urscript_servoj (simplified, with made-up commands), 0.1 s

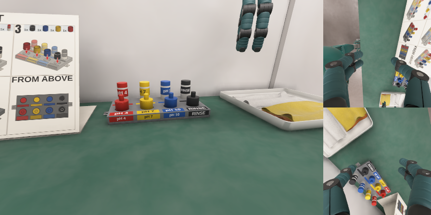R joints 102 75 -61 101 -79 101 81, 496 -260 1013, 0 -1 -100, -87 50 -1, 100, tips 0 -59 146, 12 58 147, -12 58 147. L joints 129 87 -66 114 -55 110 64, 369 249 1152, 0 1 -100, 100 -1 0, 64, tips 0 41 145, 12 -40 147, -12 -40 147. Torso joints 424. Base. Head -12 20. Camera 193 -19 998, 92 -20 -34, -21 -98 0
right: servoj([1.7874, 1.3128, -1.0560, 1.7642, -1.3821, 1.7660, 1.4134])
right: rq_move(54)
right: set_thumb([0.000, -0.059, 0.146])
right: set_index([0.012, 0.058, 0.147])
right: set_middle([-0.012, 0.058, 0.147])
left: servoj([2.2501, 1.5118, -1.1490, 1.9894, -0.9613, 1.9198, 1.1084])
left: rq_move(125)
left: set_thumb([0.000, 0.041, 0.145])
left: set_index([0.012, -0.040, 0.147])
left: set_middle([-0.012, -0.040, 0.147])
set_torso([0.424])
set_base([0.000, 0.000, 0.0000])
set_head([-0.2101, 0.3502])

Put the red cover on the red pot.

right: servoj([1.7547, 1.4116, -1.0333, 1.8027, -1.3572, 1.7675, 1.3566])
right: rq_move(52)
right: set_middle([-0.012, 0.058, 0.146])
left: rq_move(124)
left: set_index([0.012, -0.041, 0.147])
left: set_middle([-0.012, -0.041, 0.147])
